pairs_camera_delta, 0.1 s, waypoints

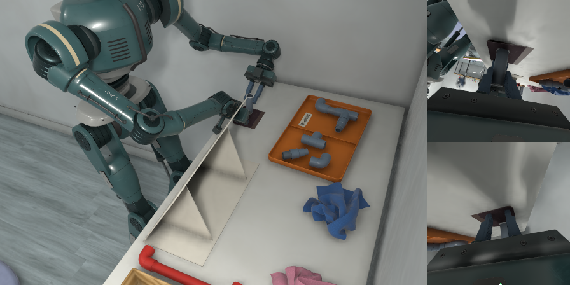R 105 -83 1485, 36 23 90, -86 -30 42, 28. L 141 -167 1504, -41 91 -6, 84 35 -41, 26. Base. Camera 1726, -7 -75 -66

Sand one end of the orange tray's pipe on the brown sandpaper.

R: position x=+0 y=+9 z=+7 rotation rx=-0.9 ry=-0.5 rz=+0.6 | L: position x=-15 y=+28 z=-16 rotation rx=-1.4 ry=+0.6 rz=-1.1 grip=-25 | base forward=+0 left=+0 turn_left=-0.1
